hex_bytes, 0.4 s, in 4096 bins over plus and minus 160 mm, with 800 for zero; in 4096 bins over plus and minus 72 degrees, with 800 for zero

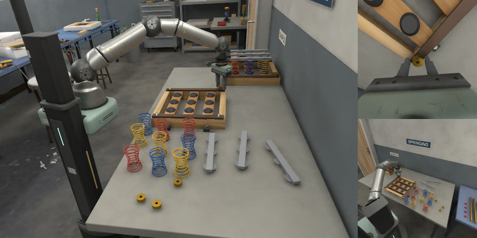R 196 549 1347, 0 100 0, -56 0 83, 39. Base. Camera 628, -3 48 88, 100 6 0

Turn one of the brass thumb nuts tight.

7FA7F97F88067F7246A45800800800
